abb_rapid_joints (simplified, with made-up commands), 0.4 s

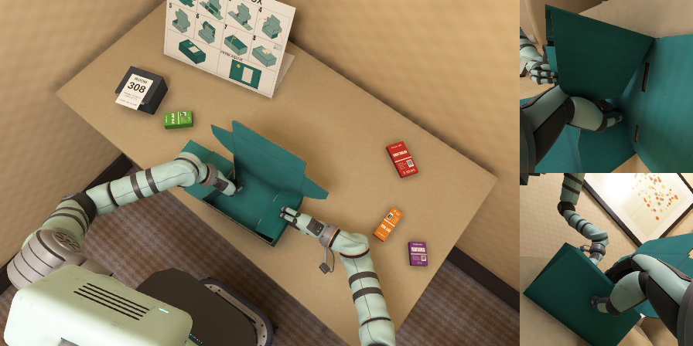R joints 44 38 -62 72 -41 58 54, 447 -31 69, -1 70 -71, -1 71 70, 27, tips 13 21 103, 18 60 105, 3 61 105. L joints 18 37 -29 102 70 -59 -71, 471 164 23, 66 2 -75, 16 97 16, 0, tips 23 -33 104, 18 -43 104, 4 -36 101. Torso joints 285. Base. Camera 175 -142 1144, 30 22 -93, 57 -82 -1
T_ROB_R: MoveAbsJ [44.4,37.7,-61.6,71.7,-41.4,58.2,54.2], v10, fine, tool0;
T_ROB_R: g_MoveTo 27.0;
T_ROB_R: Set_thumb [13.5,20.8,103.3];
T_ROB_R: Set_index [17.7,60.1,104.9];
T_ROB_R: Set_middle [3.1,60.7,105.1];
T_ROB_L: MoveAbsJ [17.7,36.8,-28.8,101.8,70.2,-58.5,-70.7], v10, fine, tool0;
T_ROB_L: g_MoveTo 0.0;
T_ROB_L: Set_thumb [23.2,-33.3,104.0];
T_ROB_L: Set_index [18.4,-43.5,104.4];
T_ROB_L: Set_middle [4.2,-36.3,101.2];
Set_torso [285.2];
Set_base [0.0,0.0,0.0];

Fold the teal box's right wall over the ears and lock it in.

T_ROB_R: MoveAbsJ [43.0,34.6,-60.2,66.3,-40.5,63.7,48.2], v60, fine, tool0;
T_ROB_R: g_MoveTo 12.0;
T_ROB_R: Set_thumb [13.1,22.2,103.2];
T_ROB_R: Set_index [17.5,57.4,104.4];
T_ROB_R: Set_middle [3.2,59.1,104.0];
T_ROB_L: MoveAbsJ [17.5,36.7,-28.9,101.4,70.4,-57.6,-72.3], v10, fine, tool0;
T_ROB_L: Set_thumb [10.0,-51.0,96.3];
T_ROB_L: Set_index [15.7,-28.5,96.3];
T_ROB_L: Set_middle [4.2,-35.3,100.5];
Set_base [-0.1,0.0,0.0];
